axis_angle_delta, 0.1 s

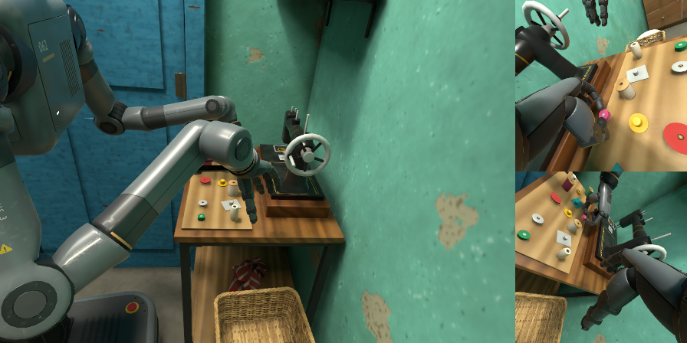R 519 -125 135, 31 -16 -94, 49 87 1, 96, tips 17 -13 122, 29 106 123, 6 107 125, -18 107 121. L 537 157 46, 1 -3 -100, -60 80 -3, 6, tips 17 -29 108, 25 -59 109, 6 -44 67, -13 -41 60. Base. Camera 332 -662 548, 26 82 -50, 96 -25 10

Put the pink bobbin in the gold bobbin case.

right position: 0.0 0.0 0.0; thumb: 0.0 0.0 0.0; middle: 0.0 0.0 0.0; ring: 0.0 0.0 0.0
left position: 1.8 4.6 1.5; rotation: 0.00 -0.01 1.00 4.8; gripper: 0.0; thumb: 0.1 -0.4 -0.1; index: 0.0 0.4 -0.1; middle: 0.0 0.0 0.0; ring: 0.0 0.0 0.0
base: 0.0 0.0 0.0
